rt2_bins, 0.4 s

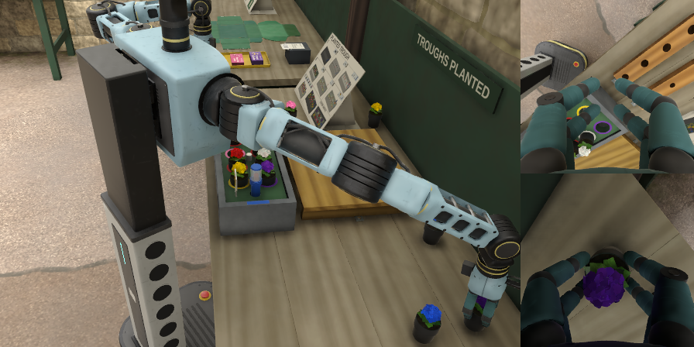R 386 -705 65, 13 -9 -99, -95 -28 -10, 37, tips 19 -27 131, 19 26 132, -19 28 131, -19 -27 131. L 334 376 251, 0 0 -100, 93 37 0, 16, tips 18 16 131, 19 -16 131, -19 -16 131, -19 16 131. Base. Camera -383 -895 862, 49 64 -59, 80 -59 2

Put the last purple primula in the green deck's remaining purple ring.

0 136 185 160 127 134 167 208 128 131 127 128 124 127 128 125 127 128 132 127 128 128 128 128 128 128 218 128 128 128 128 128 128 128 128 128 128 128 128 128 128 128
